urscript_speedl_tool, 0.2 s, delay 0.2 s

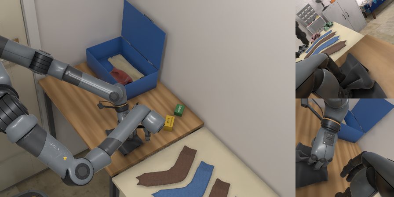R 92 1316 1110, 1 100 -1, 5 1 100, 34, tips 17 21 124, 26 72 125, 6 72 124, -15 72 121. L -8 1424 1176, 0 100 -2, -54 2 84, 1, tips 16 -30 124, 24 -47 124, 6 -48 124, -13 -48 121. Base. Camera 2242, 5 70 71, 100 -7 0

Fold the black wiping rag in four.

speedl(in_tool([0.000, 0.000, 0.000, 0.00, 0.00, 0.00]), a=5) # right
rq_move(164) # right
set_thumb([0.000, 0.000, 0.000]) # right
set_index([0.000, 0.000, 0.000]) # right
set_middle([0.000, 0.000, 0.000]) # right
set_ring([0.000, 0.000, 0.000]) # right
speedl(in_tool([-0.001, 0.013, 0.000, 0.00, 0.00, 0.00]), a=5) # left
rq_move(188) # left
set_thumb([-0.010, 0.153, 0.035]) # left
set_index([0.015, -0.149, 0.021]) # left
set_middle([0.000, -0.109, 0.013]) # left
set_ring([-0.008, -0.106, 0.002]) # left
set_base([0.000, 0.000, 0.00])
